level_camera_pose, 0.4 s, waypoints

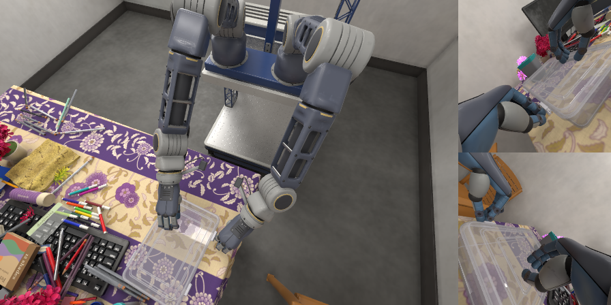R -156 604 122, -2 94 -34, -6 -34 -94, 13, tips 13 31 102, 18 57 105, 3 56 105, -10 57 102. L -35 632 75, -38 92 -10, 59 32 74, 0, tips 12 -36 104, 18 -42 105, 4 -42 105, -11 -42 102. Camera 678, -1 88 48, 100 2 0
R461651280498594466494466406013t500500500i500500500m500500500r500500500 L491658269462592490559532574000t500500500i500500500m500500500r500500500

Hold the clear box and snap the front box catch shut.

R461653281498594467494467406035t499477503i500499500 L489659270462592490559532574000t501496499i500503499
